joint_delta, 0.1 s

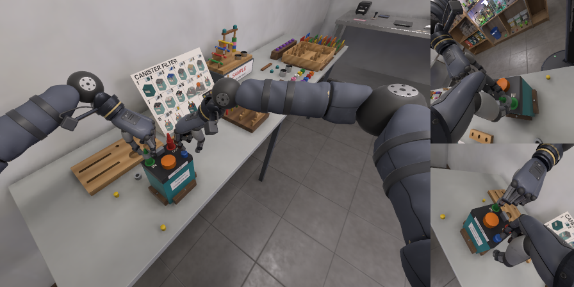R joints 92 25 -97 92 99 -47 -11, 534 30 192, -1 0 -100, 28 96 0, 17, tips 15 24 124, 15 70 125, 7 43 74, -10 40 66, -22 39 60. L joints 75 43 -69 86 112 -84 -66, 523 162 201, 0 0 -100, 28 96 0, 11, tips 16 -29 124, 15 -65 126, 6 -45 62, -10 -43 56, -22 -42 51. Torso joints 769. Base. Head -6 46. Camera 131 -8 622, 69 -7 -72, -10 -99 0

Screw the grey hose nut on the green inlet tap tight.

R500500500500500500500501t500501500i500500500m500500499l500500500 L494519503529484539563502t500502500i500498500m500500500r500500500l500500500 B500500500 E499500
